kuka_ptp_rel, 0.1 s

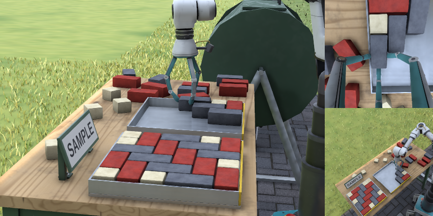R joints 100 38 -112 121 89 -71 42, 484 -91 50, -5 3 -100, 77 63 -3, 50, tips 0 -33 198, 29 16 199, -24 13 198. Torso joints 340. Base. Camera 905 1600 518, -19 -94 -28, -98 19 2

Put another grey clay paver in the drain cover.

PTP_REL {A1 -0.10, A2 0.01, A3 -0.04, A4 -0.11, A5 -0.08, A6 0.05, A7 -0.09}
GRIP(36.1)
SET_thumb({thumb_x -0.5, thumb_y -10.1, thumb_z 2.4})
SET_index({index_x 12.5, index_y 9.6, index_z 4.5})
SET_middle({middle_x -6.0, middle_y 3.5, middle_z 1.5})
